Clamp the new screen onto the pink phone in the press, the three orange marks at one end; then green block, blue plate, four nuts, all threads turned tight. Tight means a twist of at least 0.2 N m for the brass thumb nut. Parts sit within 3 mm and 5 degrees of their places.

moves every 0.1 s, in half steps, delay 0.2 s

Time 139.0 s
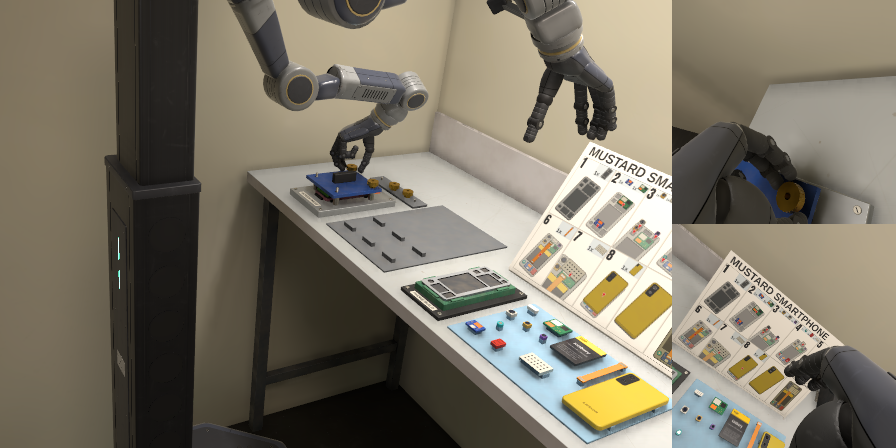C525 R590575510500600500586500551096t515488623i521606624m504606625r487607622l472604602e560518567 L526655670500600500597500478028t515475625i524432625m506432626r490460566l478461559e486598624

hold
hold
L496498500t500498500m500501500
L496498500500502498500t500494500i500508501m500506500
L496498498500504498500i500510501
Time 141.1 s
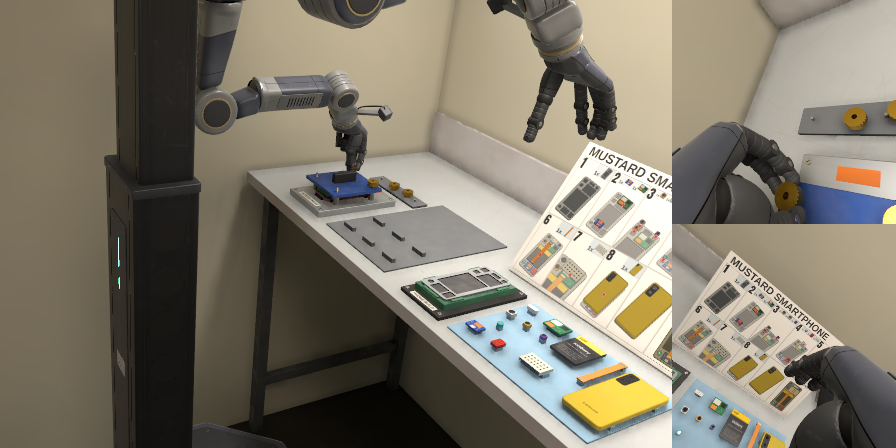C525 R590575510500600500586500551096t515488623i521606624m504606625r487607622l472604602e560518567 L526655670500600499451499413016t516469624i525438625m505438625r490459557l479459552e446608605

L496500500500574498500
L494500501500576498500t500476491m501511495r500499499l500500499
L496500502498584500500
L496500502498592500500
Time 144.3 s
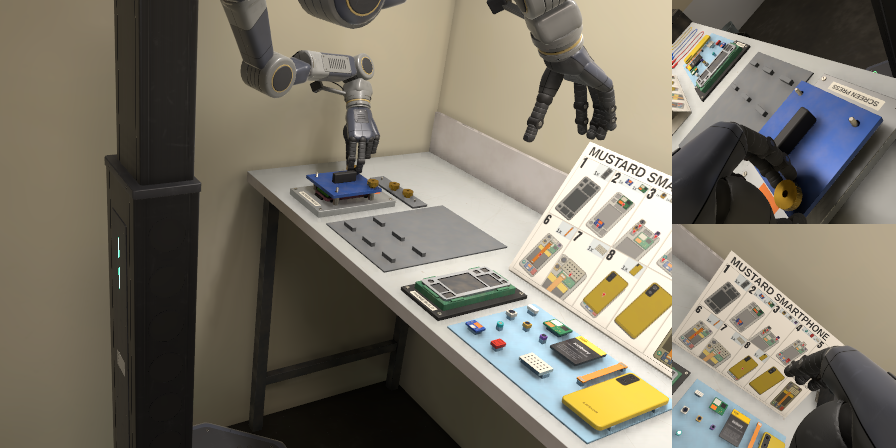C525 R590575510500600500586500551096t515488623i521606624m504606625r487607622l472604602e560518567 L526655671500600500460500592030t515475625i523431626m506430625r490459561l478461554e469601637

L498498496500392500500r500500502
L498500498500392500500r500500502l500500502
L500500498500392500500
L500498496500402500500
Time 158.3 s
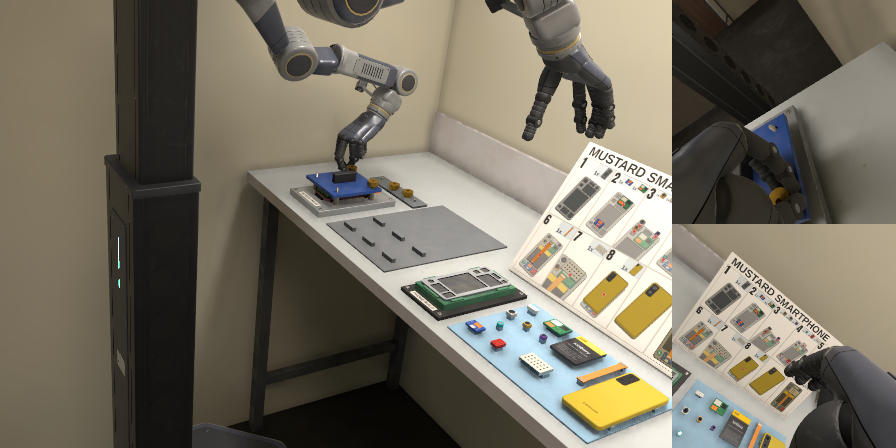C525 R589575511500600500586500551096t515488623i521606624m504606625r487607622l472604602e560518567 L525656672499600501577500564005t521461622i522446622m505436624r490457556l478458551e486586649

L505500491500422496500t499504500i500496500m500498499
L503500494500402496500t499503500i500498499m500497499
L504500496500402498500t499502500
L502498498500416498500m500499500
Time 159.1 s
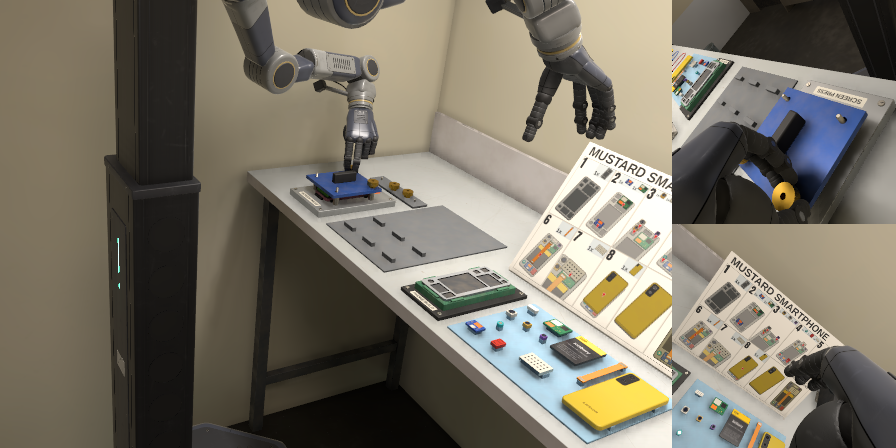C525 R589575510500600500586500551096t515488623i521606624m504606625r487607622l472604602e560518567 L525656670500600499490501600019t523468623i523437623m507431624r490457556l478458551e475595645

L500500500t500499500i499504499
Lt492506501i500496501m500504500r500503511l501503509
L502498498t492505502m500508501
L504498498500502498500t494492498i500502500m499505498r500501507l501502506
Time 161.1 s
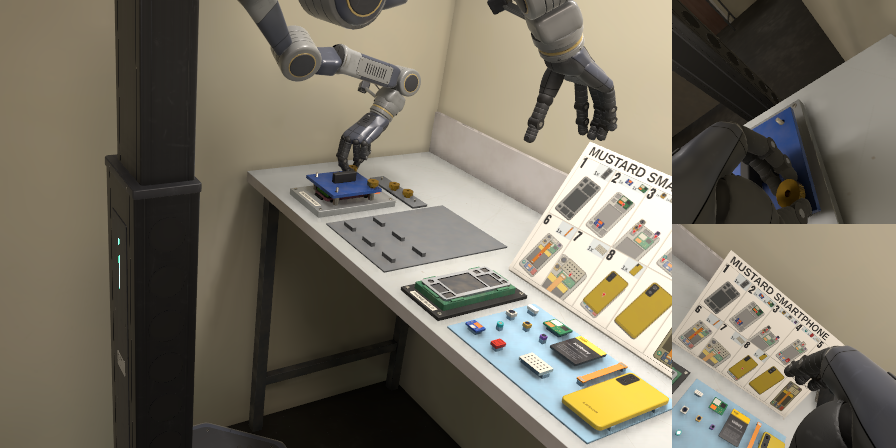C525 R590575510500600500586500551096t515488623i521606624m504606625r487607622l472604602e560518567 L527656670500600500577500564015t524467623i523435625m506439623r490458556l478458551e487586648

Lt501501500i500499500m501499500l500500501
Lt500502500i500498500m501498500r500501500
Lt499503500i500496500m500496500
L498498500t498504500i500495500m500495500r500501501l500501500
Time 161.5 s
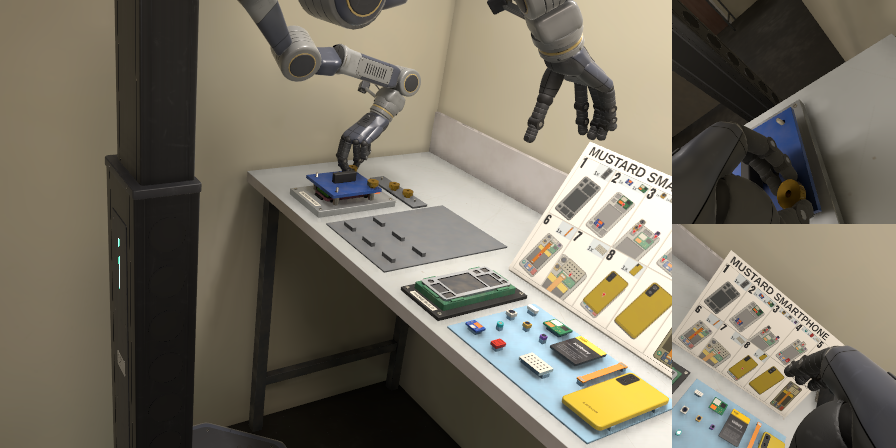C525 R590575510500600500586500551096t515488623i521606624m504606625r487607622l472604602e560518567 L527656669500600500577500564018t525469623i523434625m506438623r491457556l478458551e487586648

Lt494511500i500492500m500489501r500501502l501502502
Lt493511501i500495501r500501506l501503504
Lt493508501i500496501l501501505
Lm500497501
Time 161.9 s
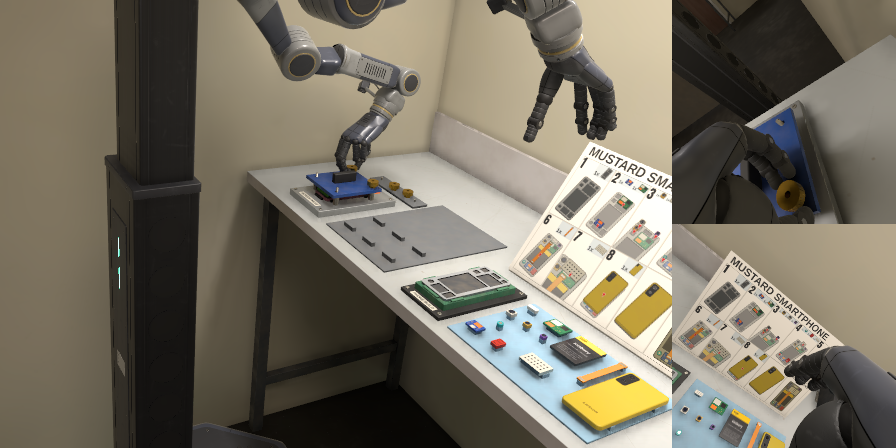C525 R590575510500600500586500551096t515488623i521606624m504606625r487607622l472604602e560518567 L527656670500600500577500564033t522477623i523427625m506430624r490459557l478460552e487586648

L498496498500496500500r500500502l500500502
L498486498500478500500t499500500r500500502l500500502
L498474498500454498500
L496460498500428498500r500500502l500500502
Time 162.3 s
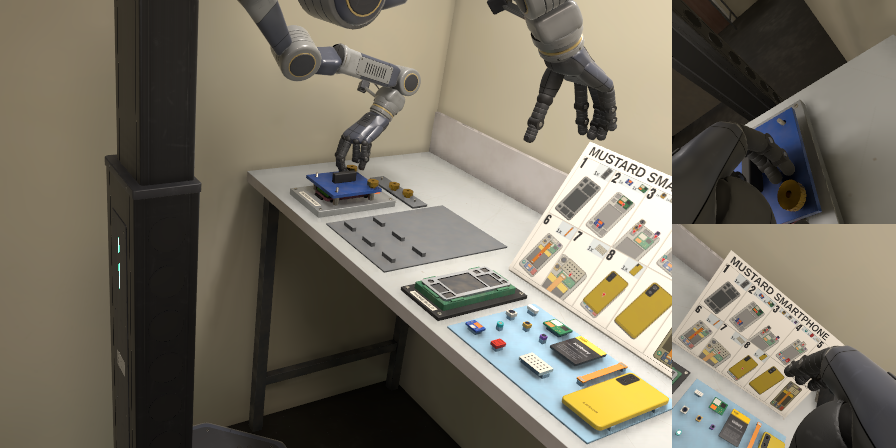C525 R590575510500600500586500551096t515488623i521606624m504606625r487607622l472604602e560518567 L527655670500600500575500567042t516482624i523425626m506425625r490459563l478460557e487586648

L496454498500410500500r500500502
L496472498500404500500t499500500l501500501
L498492498500402500500r500501501
L500498498498402500500
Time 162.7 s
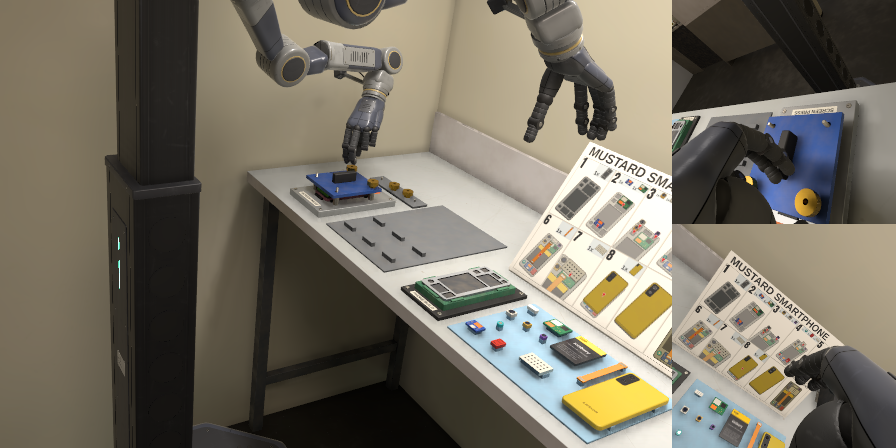C525 R590575510500600500586500551096t515488623i521606624m504606625r487607622l472604602e560518567 L527647670501600500526499597042t516482624i523425626m506425625r490459565l478461559e480590648

L504498500498402500500
L516500503500402500500
L537500505500402500500
L559500509500402500500
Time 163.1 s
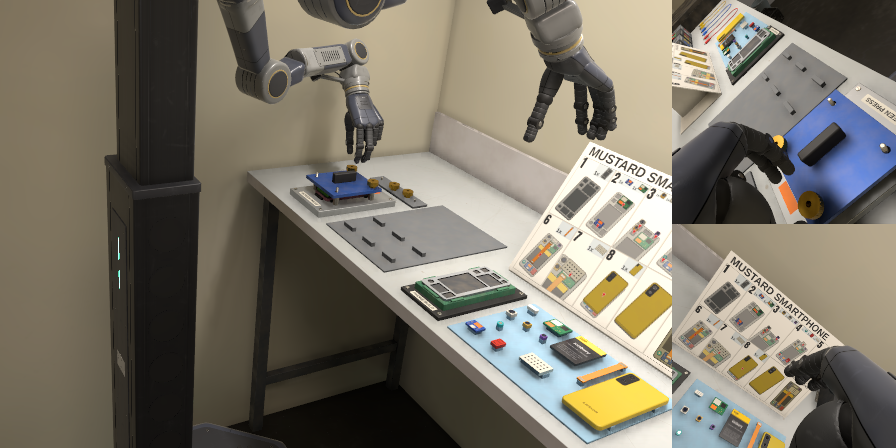C525 R590575510500600500586500551096t515488623i521606624m504606625r487607622l472604602e560518567 L529647670501600500444500583042t515482624i523425626m506425625r490460566l479460559e470601636

L573504513500402500500
L579520513500402500500
L577540513500402500500
L561552511500404500500
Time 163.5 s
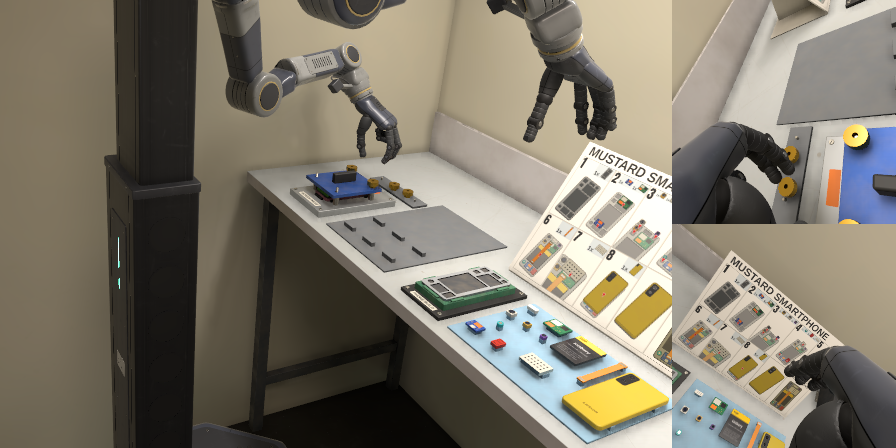C525 R590575510500600500586500551096t515488623i521606624m504606625r487607622l472604602e560518567 L544649673500600499402500522042t515482624i523425626m506425625r490460566l479460559e468605626

L543554506502408500500
L524542500504426500500e503504466
L508526497504446498500
L500512496502470498500
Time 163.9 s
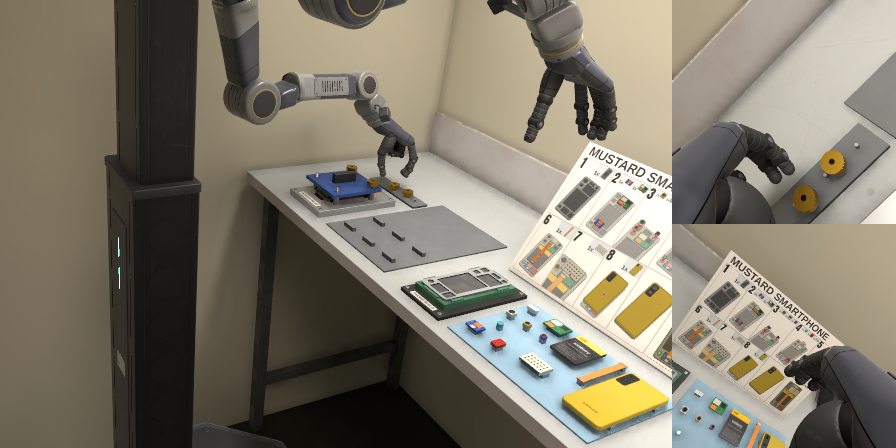C525 R590575510500600500586500551096t515488623i521606624m504606625r487607622l472604602e560518567 L553659675500600499408499461042t515482624i523425626m506425625r490460566l479460559e467606621

hold
hold
hold
hold
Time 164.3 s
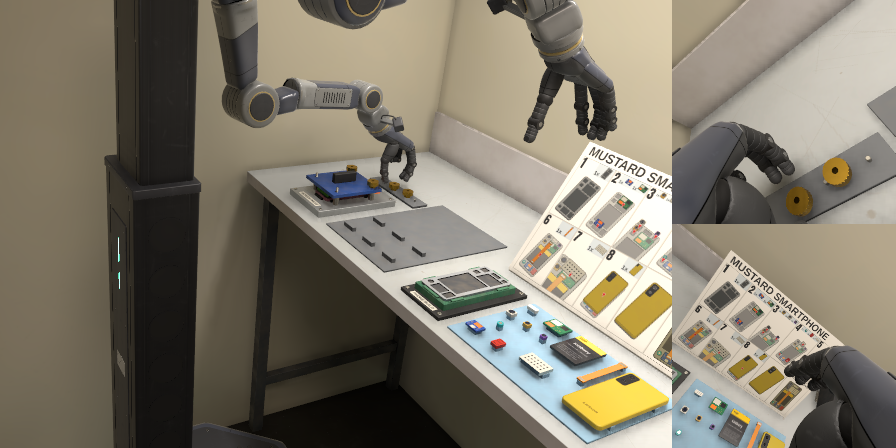C525 R590575510500600500586500551096t515488623i521606624m504606625r487607622l472604602e560518567 L554661675501600500417501445042t515482624i523425626m506425625r490460566l479460559e467606617

hold
L500500496500500502500
hold
L498498498
hold
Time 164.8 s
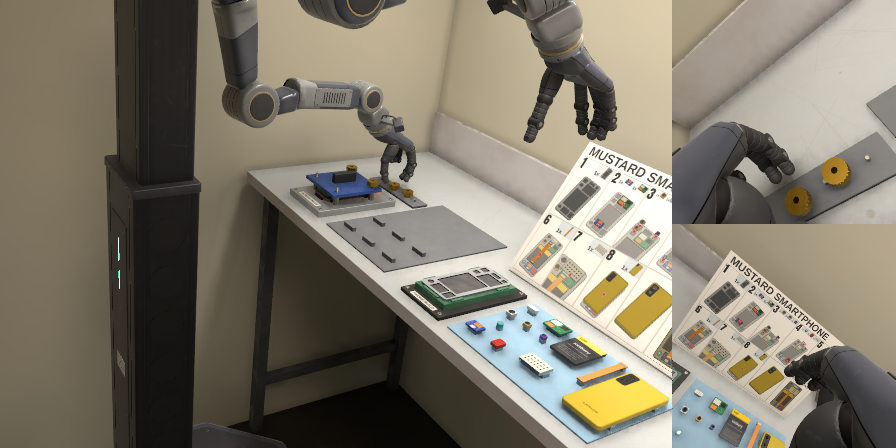C525 R590575510500600500586500551096t515488623i521606624m504606625r487607622l472604602e560518567 L554661675500600500417500445042t515482624i523425626m506425625r490460566l479460559e467606617

hold
L496508502t500496500i500505500m500504500
L496516502t500488500i500513500m500512500
L498518500i500513500
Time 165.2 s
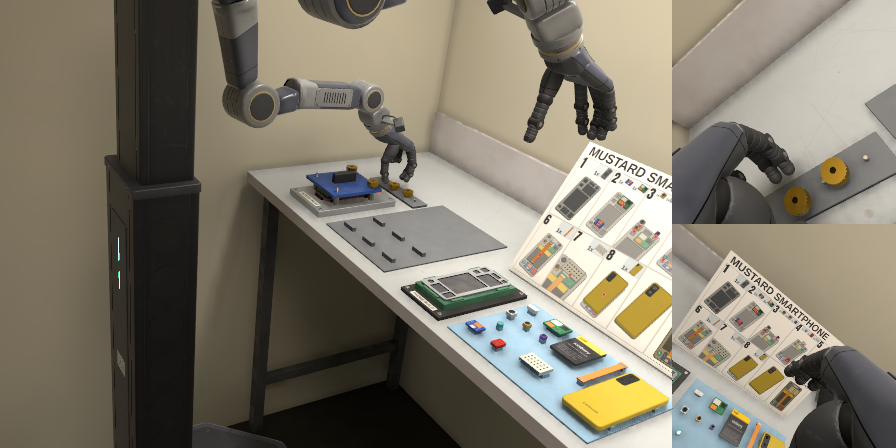C525 R590575510500600500586500551096t515488623i521606624m504606625r487607622l472604602e560518567 L554661674500600500417500445042t515482624i523425626m506425625r490460566l479460559e467606617

L498518500t500489500i500507499m500507500
L498510500t500497500i500504499m500504500
Lt500498499i500503499m500501499
Lt501493498i500506499m500504498r500499498l500500498
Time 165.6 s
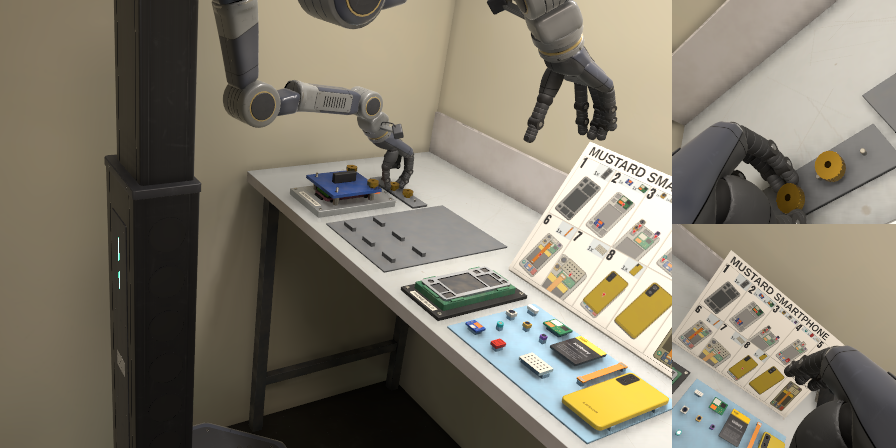C525 R590575510500600500586500551096t515488623i521606624m504606625r487607622l472604602e560518567 L554666675500600500417500445021t515472625i523436625m506435626r490460566l479460559e468606617

Lt501487496i499508498m500506497r500500497
Ll500500497
Lt501486496i499507498m500507498r500500497
L498488498r500500497l501499498
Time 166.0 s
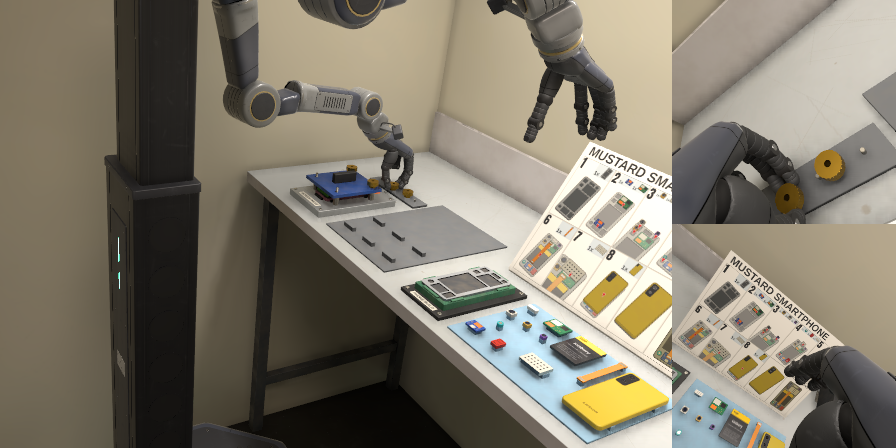C525 R590575510500600500586500551096t515488623i521606624m504606625r487607622l472604602e560518567 L554666675500600500417500445019t515471624i524438625m506437625r490460563l479460557e468606617

L496474498i499508498l501499498
L482452496t502489497i498507498m500506498r500500497l500499498
L461436493500498500500t502491498i499505499m500505499l500500498
L439434489500480500500i499506498m500505498r500499497l500500498
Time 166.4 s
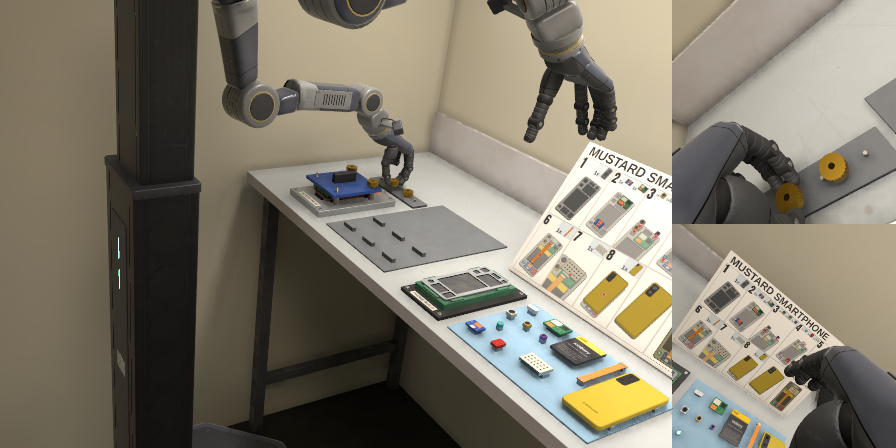C525 R590575510500600500586500551096t515488623i521606624m504606625r487607622l472604602e560518567 L553662675500600500417500445018t515471624i524439625m506437625r491460561l479460555e467606617

L424444485498458500500t502489497l500500498
L418460483498434500500t502487496i498507497m499506497l500499498
L420474485500414500500t502486496i498507498r499499499
L437486490500406500500r499499499l500499499
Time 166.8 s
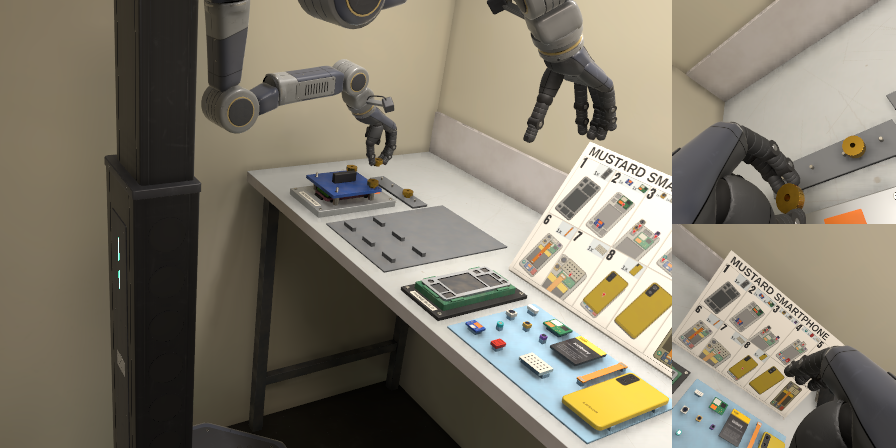C525 R590575510500600500586500551096t515488623i521606624m504606625r487607622l472604602e560518567 L539649672500600500431500428019t515472624i524439625m507437625r491459558l479459552e458608612

L453494492500402500500m500506498
L474498496500400500500r500499499
L492500501500400502500
L500500500498400502500
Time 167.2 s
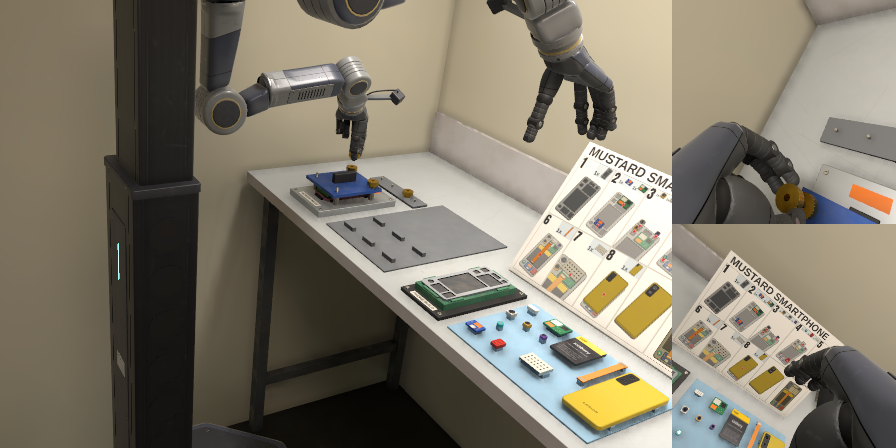C525 R590575510500600500586500551096t515488623i521606624m504606625r487607622l472604602e560518567 L526646670502600500505500400018t515471624i524438626m506437625r490458556l478458551e456608610

L500498500498404500500
L500500498500422502500
L500502498500442502500
L498502500500468500500
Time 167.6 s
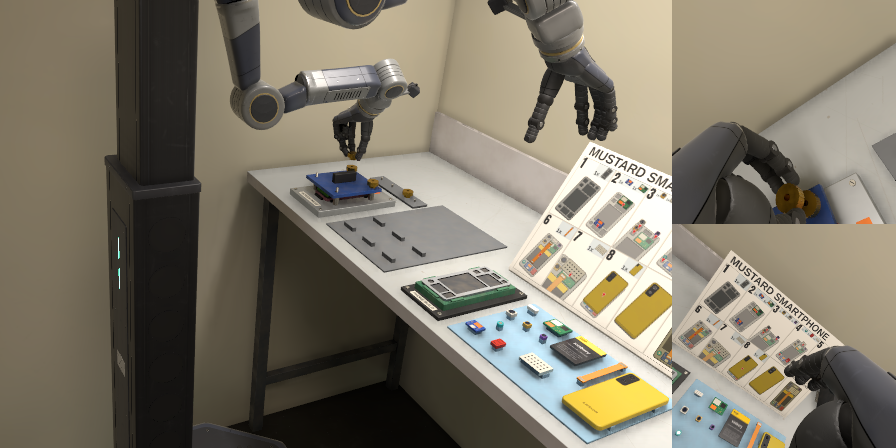C525 R590575510500600500586500551096t515488623i521606624m504606625r487607622l472604602e560518567 L526647670501600500568499426018t515471624i524438626m506437625r490458556l478458551e474604614

L496500500500490500500
hold
hold
hold
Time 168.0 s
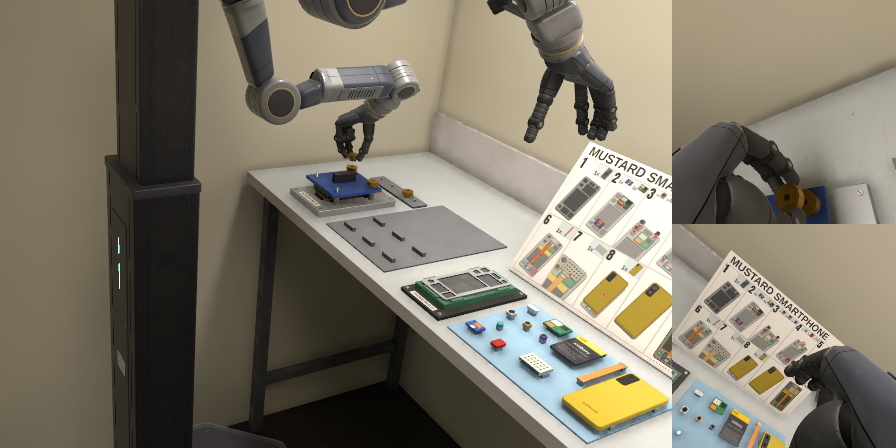C525 R590575510500600500586500551096t515488623i521606624m504606625r487607622l472604602e560518567 L526647670501600500578500437018t515471624i524438626m506437625r490458556l478458551e478603615

hold
hold
L500498502
hold
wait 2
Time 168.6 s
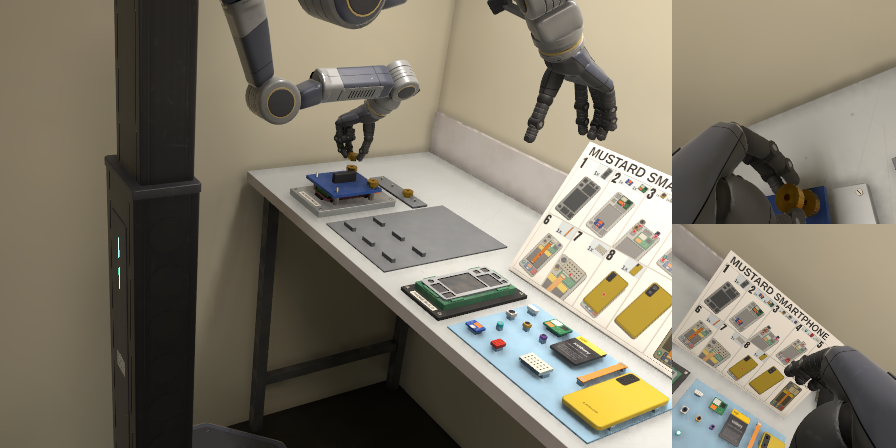C525 R590575510500600500586500551096t515488623i521606624m504606625r487607622l472604602e560518567 L527647670501600500577500437018t515471624i524438626m506437625r490458556l478458551e479603615

B496500500
B485500500
B470500500
B458501500
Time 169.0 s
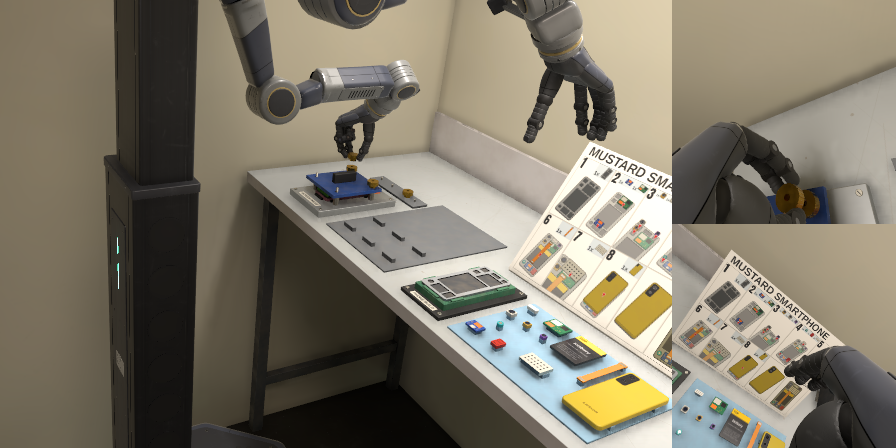C525 R589576510499600500586501551096t515488623i521606624m504606625r487607622l472604602e558518565 L525648669500600500577500437018t515471624i524438626m506437625r490458556l478458551e476603614

B454501500
B460500499
L500502502 B474500500
hold
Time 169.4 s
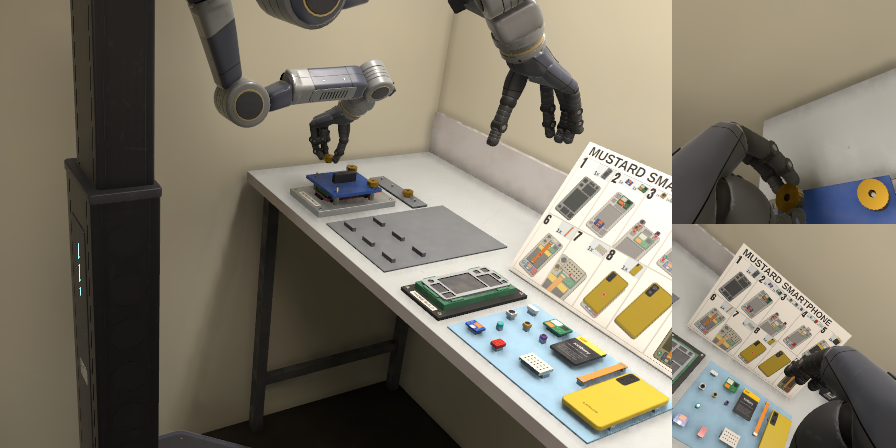C525 R569574498501600500586499551096t515488623i521606624m504606625r487607622l472604602e542518556 L507646658501600500577499437018t515471624i524438626m506437625r490458556l478458551e460603604

hold
hold
hold
Lt501487497r500499499
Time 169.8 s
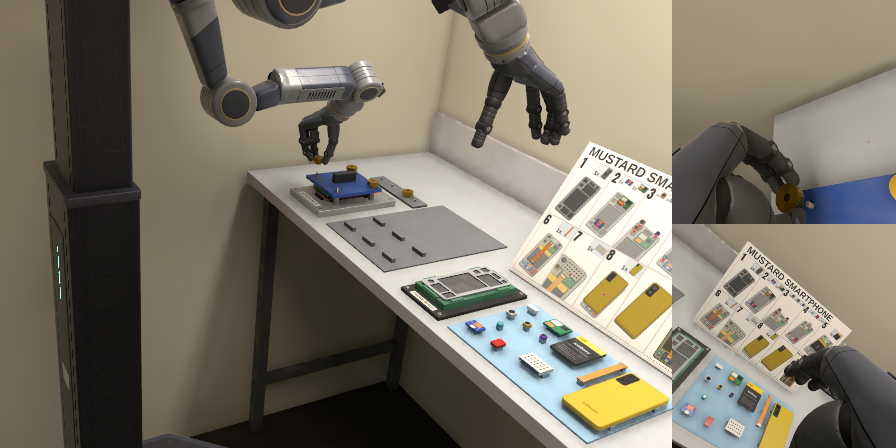C525 R570575499500600500586500551096t515488623i521606624m504606625r487607622l472604602e540518555 L507647659501600500577500437018t515471624i524438626m506437625r490458556l478458551e459603603

hold
hold
hold
Lt500491497i499506498m500504498
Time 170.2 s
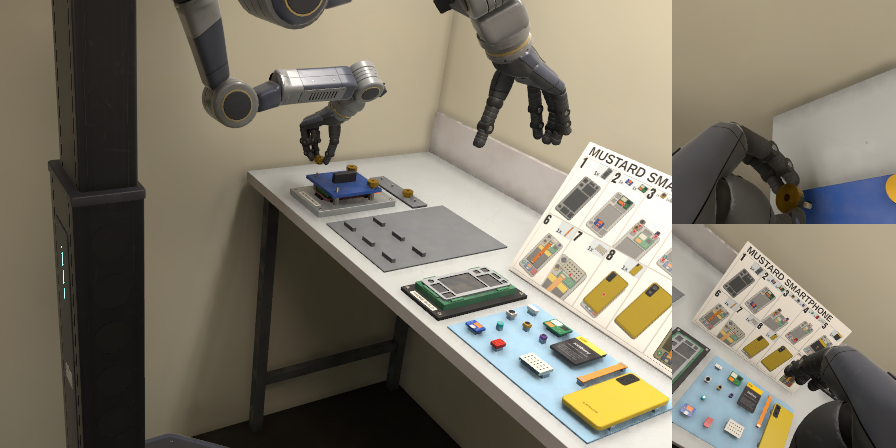C525 R569575498500600500586500551096t515488623i521606624m504606625r487607622l472604602e541518555 L506647658501600500577500437018t515471624i524438626m506437625r490457556l478458551e458603603

hold
L498500498500492500500
L494502497500468500500t502490498i499505499
L494506499500442500500
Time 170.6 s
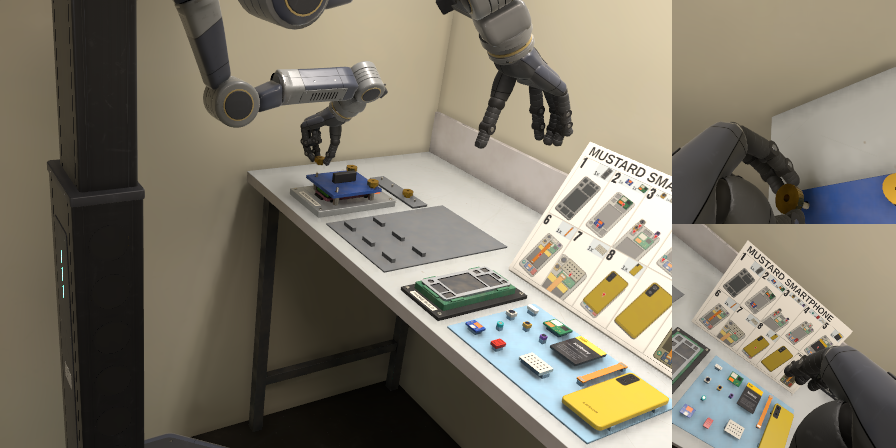C525 R570575499500600500586500551096t515488623i521606624m504606625r487607622l472604602e540518555 L507647659500600500579500439019t514472624i524439625m506437625r490457556l478458551e459603604

L498512500500422500500
L500516500500414500500
L500514500500422500500t501488497i499507498
L498510500500440498500t502487496m500506498
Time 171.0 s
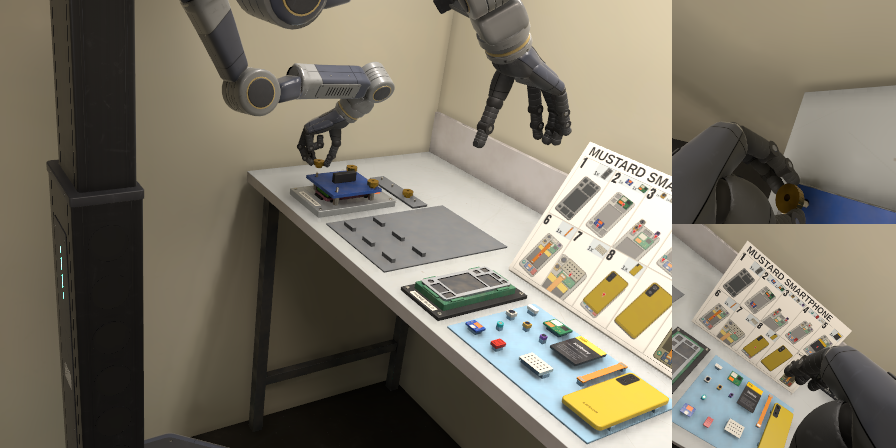C525 R570575498500600500586500551096t515488623i521606624m504606625r487607622l472604602e540518555 L506650658500600500598500480019t515472624i524438626m506437625r490457556l478458551e468598606

L496502498500468498500t502486496i499508497
Lt502489498i499506498m500505499
R496498496 L496498498t501491498m500504499
hold
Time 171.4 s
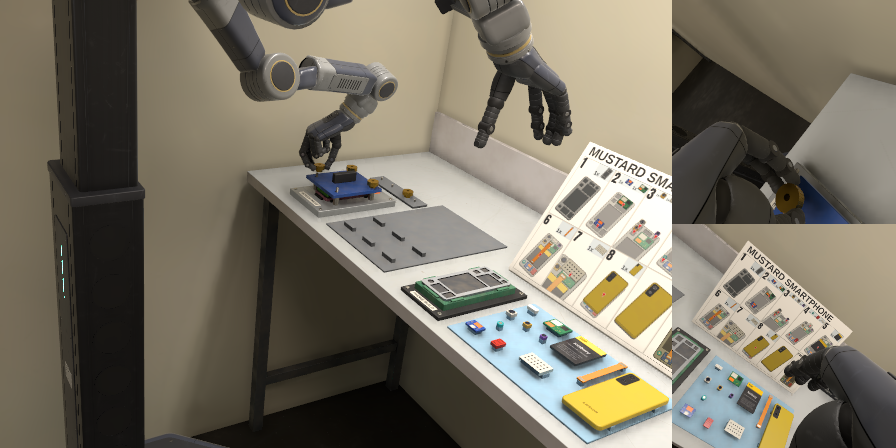C525 R570575499500600500586500551096t515488623i521606624m504606625r487607622l472604602e540518555 L506652658501600500599499517018t515471624i524439626m506437625r490457556l478458551e476591612

hold
L496506500498502500500t502490497
L494512499498504502500t502485495i498508497m500506497r499500500
L494514499t503483495i498509497m500507497
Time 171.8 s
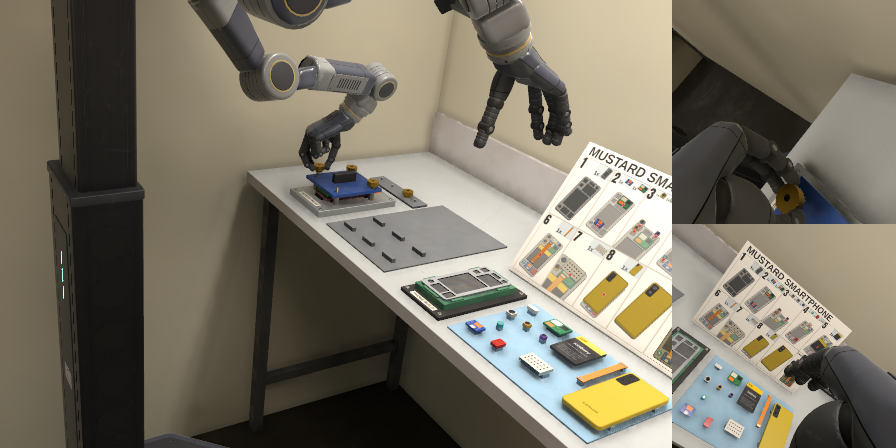C525 R570575498500600500586500551096t515488623i521606624m504606625r487607622l472604602e540518555 L506652658500600500599500516019t515472624i524439626m506437625r490457556l478458551e476591612

L496512498500504500500
L498506500500524498500
L498502500500548498500m500507497
L498502500500574500500t502482494i498511496m500509496
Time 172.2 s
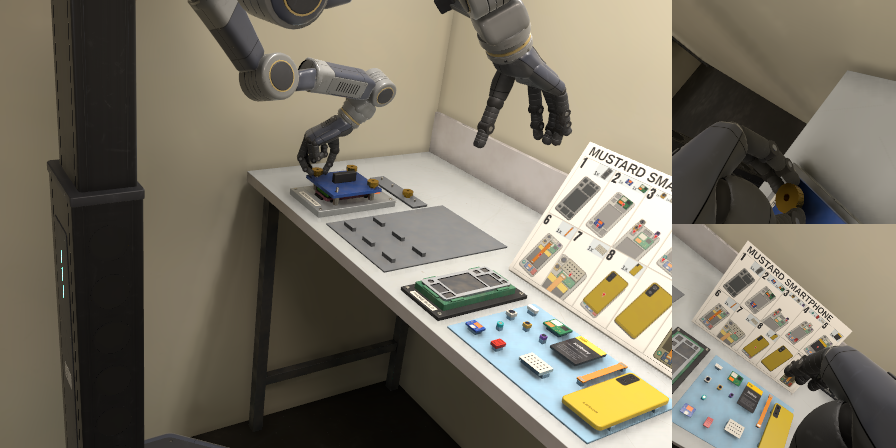C525 R570575498500600500586500551096t515488623i521606624m504606625r487607622l472604602e540518555 L505655658500600499599500512018t515471624i524439625m506437625r489457556l478458551e476592612

L498502500500596500500t501479493i498512496m500510496
L498500498500608498500t501477492i498512496
L498500498500610498500
L498502498500610500500t500477492
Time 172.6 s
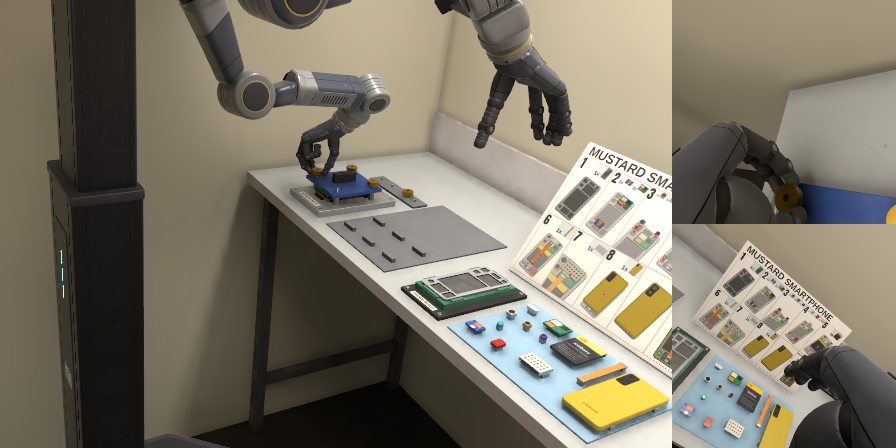C525 R570575498500600500586500551096t515488623i521606624m504606625r487607622l472604602e540518555 L506655658500600499588500453017t517471624i524439625m506438625r489457556l478458551e466599606

L498502498500608500500m499510496
L498502498500608498500
L498502496500608498500
L496502496500602500500
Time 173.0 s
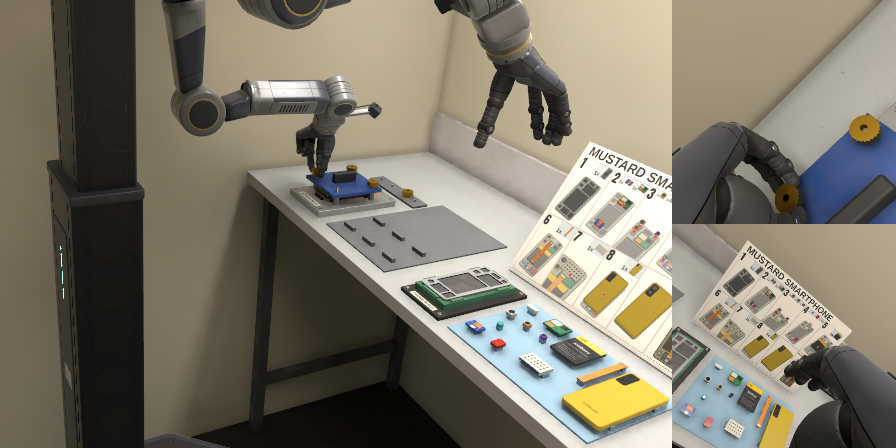C525 R570575498500600500586500551096t515488623i521606624m504606625r487607622l472604602e540518555 L506655658500600499515499401017t517470624i524440625m506437625r489457556l478458551e438608599

L496502498500594500500
L496502498500588498500
L496502498500580498500
L496502498500576498500
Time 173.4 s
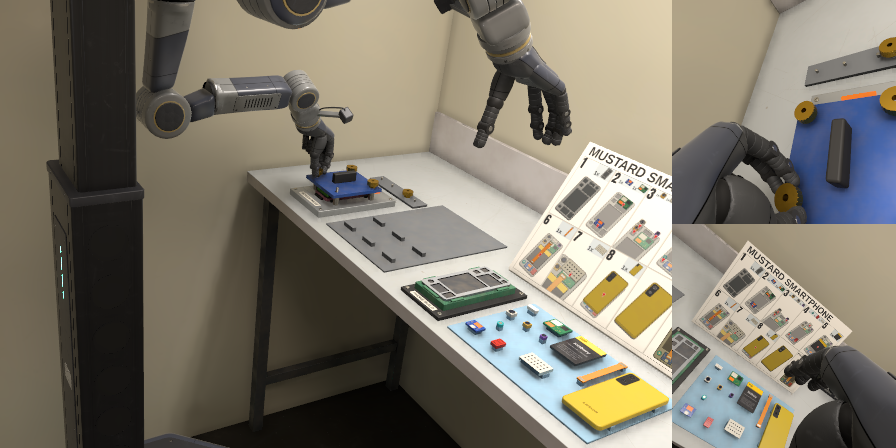C525 R570575498500600500586500551096t515488623i521606624m504606625r487607622l472604602e540518555 L506655658499600499452498412017t517470624i524439625m506437625r489457556l478458551e427608595

L496502500500576498500
L496502500500576498500
L496502500500578498500
L496502500500586498500t499478492
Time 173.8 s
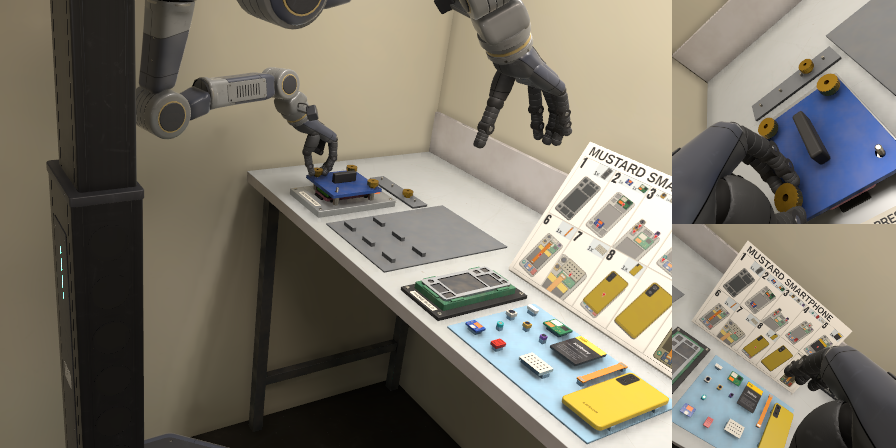C525 R570575498500600500586500551096t515488623i521606624m504606625r487607622l472604602e540518555 L506655658500600499409499459017t517470624i524440625m506437625r489457556l478458551e428608594

L496502500500594500500
L496502502500602500500
L498500502498606498500
L498500502498608498500
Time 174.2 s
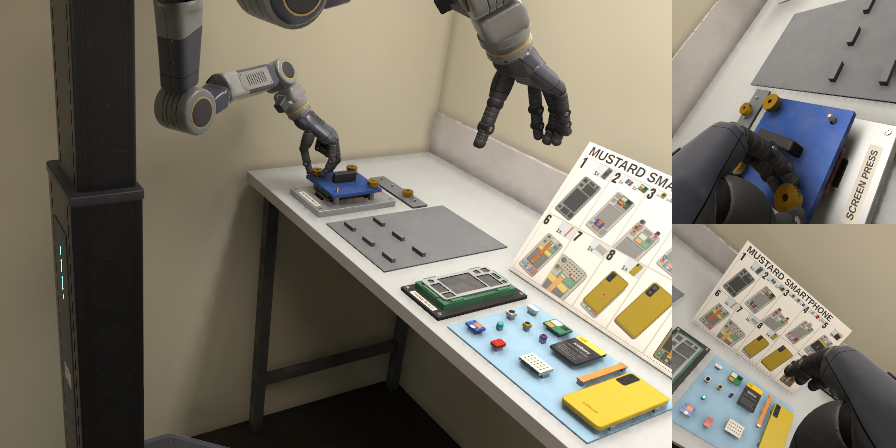C525 R570575498500600500586500551096t515488623i521606624m504606625r487607622l472604602e540518555 L505655658499600500402499518017t516470624i524440625m506437625r489457556l478458551e437608600

L498500502500610500500
L498500502500610500500
L498500502500608500500
L498500502500608500500
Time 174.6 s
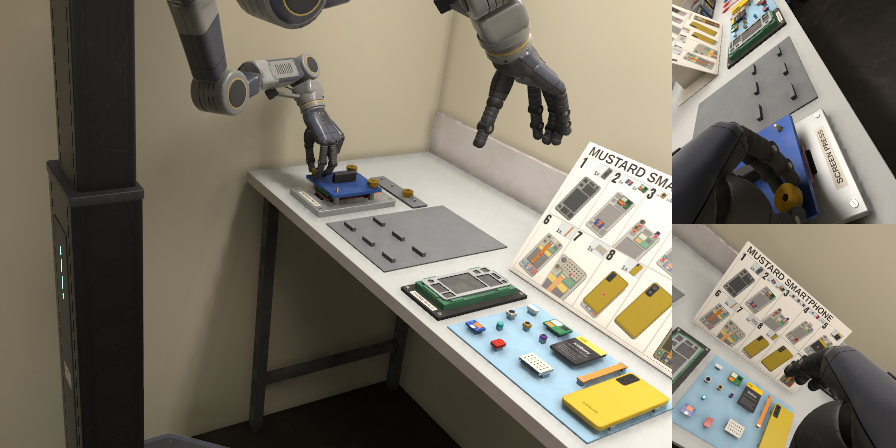C525 R570575498500600500586500551096t515488623i521606624m504606625r487607622l472604602e540518555 L505655658500600500455500589017t516470624i524440625m506437625r489457556l478458551e454600622

L498500502500608500500t498478492
L498500500498592500500
L500500500498570500500
L500500500500542500500
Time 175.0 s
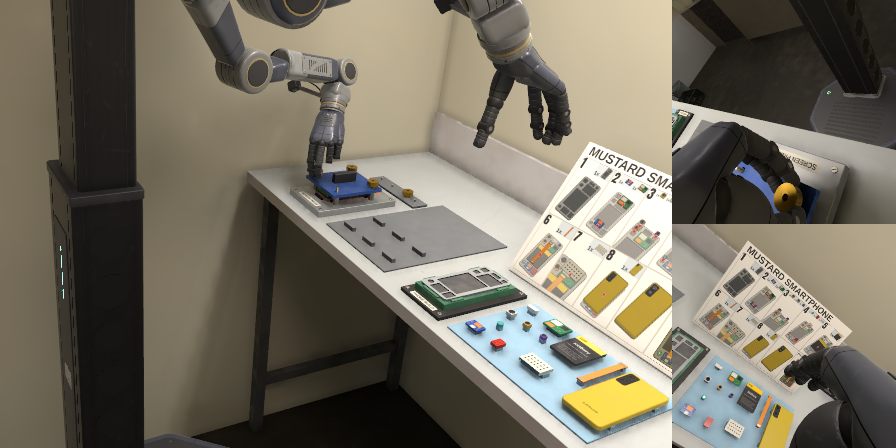C525 R570575498500600500586500551096t515488623i521606624m504606625r487607622l472604602e540518555 L505655658500600500523500597017t516470624i524440625m506437625r489457556l478458551e462593631

hold
hold
hold
L500500498500492500500t499481494i498510497
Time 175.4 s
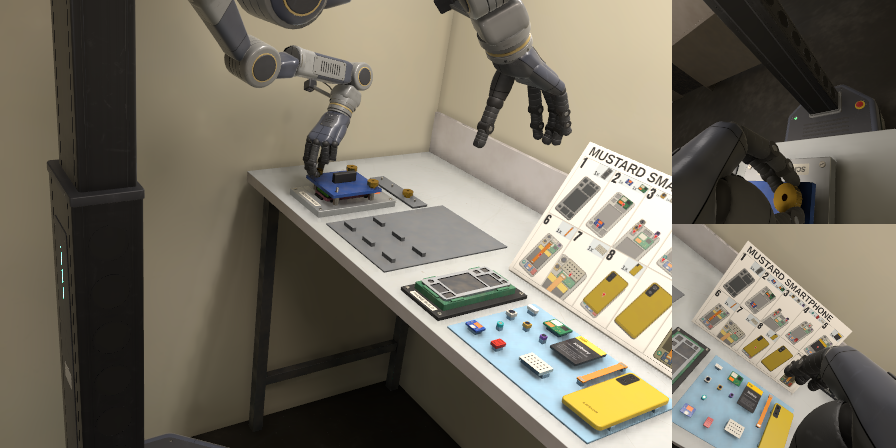C525 R570575498500600500586500551096t515488623i521606624m504606625r487607622l472604602e540518555 L505655658500600499547501588017t515470624i524440625m506437625r489457556l478458551e466589633

L502502500500478500500t500491498i499505499m500505499
L502502500500450500500t500501500i500499500m500499500
L500502500502422500500t501502500i500499500m500499500
L500502498502402500500t501503500i500498500m500498500e464540461
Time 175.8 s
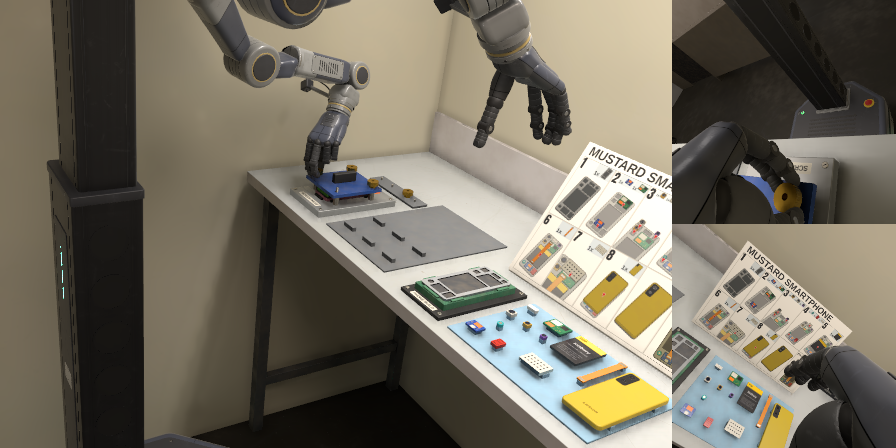C525 R570575498500600500586500551096t515488623i521606624m504606625r487607622l472604602e540518555 L505655658499600499529501596018t514470624i524438626m506435626r489457556l478458551e464590633

L500500498500392500500t500504500i499497500m500497500
L498498498500390500500t500503500i499498499
L496498498502392500500t500501500m500499500
L496500498502392500500
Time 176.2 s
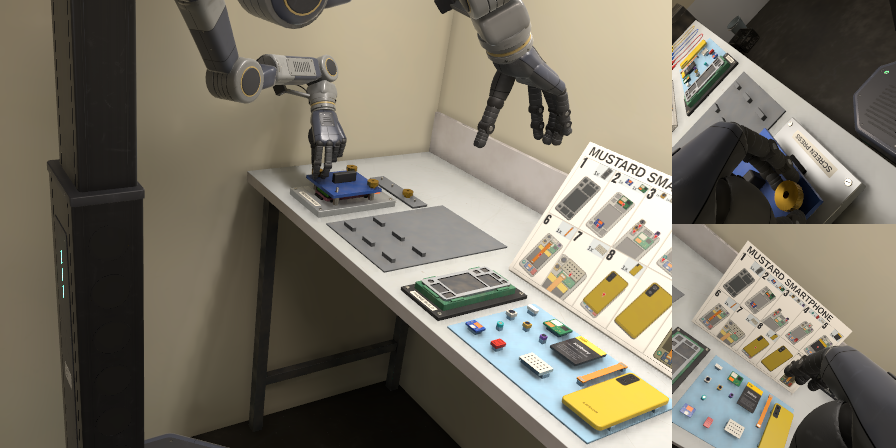C525 R570575499500600500586500551096t515488623i521606624m504606625r487607622l472604602e540518555 L506655658499600499462501593025t515474624i524435626m506433625r489457556l478458551e458597626

L502500500500390500500m499499500
L502500498500392500500
L500500498500394500500
L498500498500402500500i500499500
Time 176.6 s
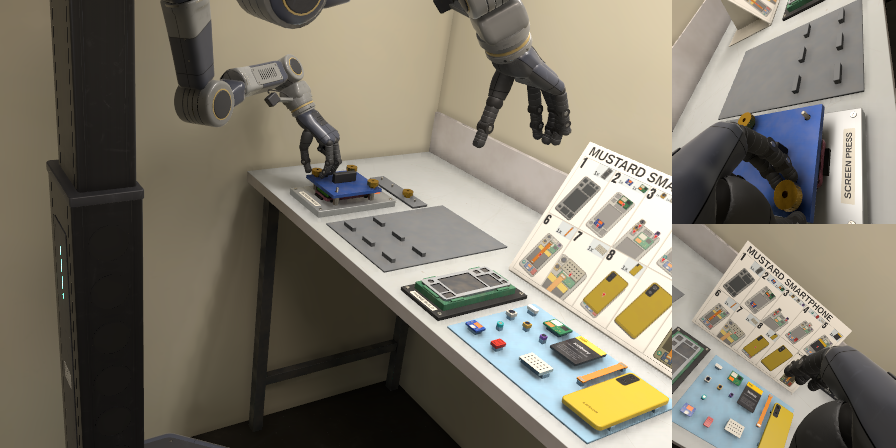C525 R570575498500600500586500551096t515488623i521606624m504606625r487607622l472604602e540518555 L505655658499600499406500534026t515474624i524434625m506432625r489457556l478458551e445606608

L498500496500410500500i500497500r500501502l500501501
L498500496500416500500
L500498498500422500500l500500501
L502498498500424500500r500502503l500500503
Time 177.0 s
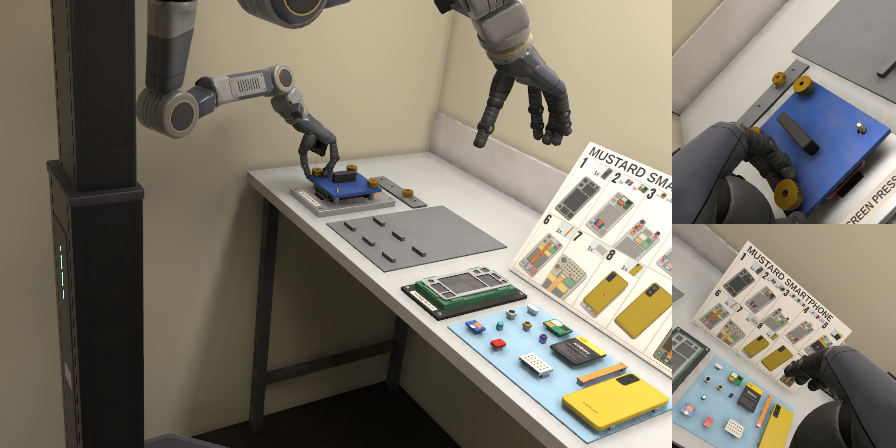C525 R570575498500600500586500551096t515488623i521606624m504606625r487607622l472604602e540518555 L505656658499600499407499463027t515474624i524432625m506432625r490458557l478459552e430608595

L502500498500424500500m501499500r501503503l501501503
L500500500500422500500t500501500r500501506
L500498500502420500500r500500505l501502504
L498500500502412502500
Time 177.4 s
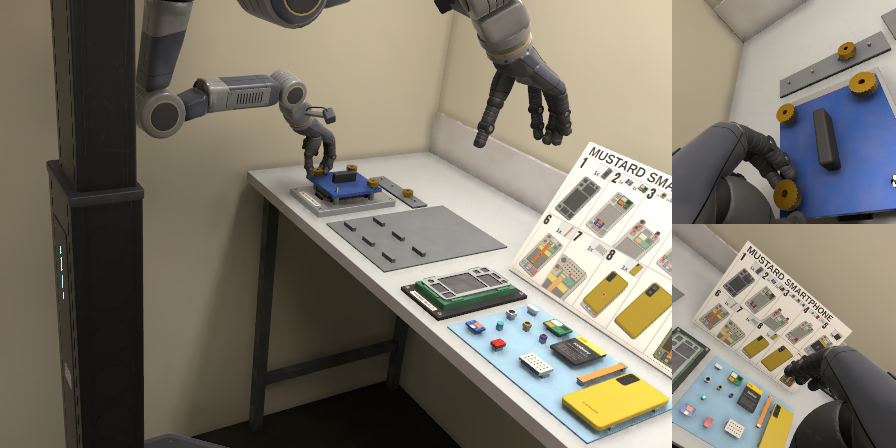C525 R570575498500600500586500551096t515488623i521606624m504606625r487607622l472604602e540518555 L505655658500600499443499418028t515474624i524431625m506432625r490460560l478460555e424608593

L498498502500400500500r500500502
L500498502500392500500r500500502l500500502
L500498500500390502500
L500498500500390502500
